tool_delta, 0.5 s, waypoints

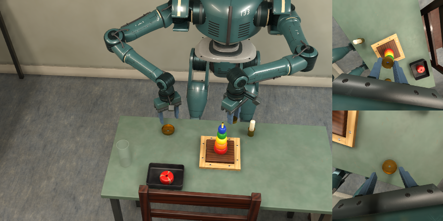R -33 1370 1282, 4 100 -6, -90 1 -43, 62. L 223 1222 1137, 1 100 -1, -69 0 -72, 31. Base. Camera 1464, -2 72 70, 100 3 0

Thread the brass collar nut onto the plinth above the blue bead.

R487504543499491511500 L442519511500500492490 B500500500
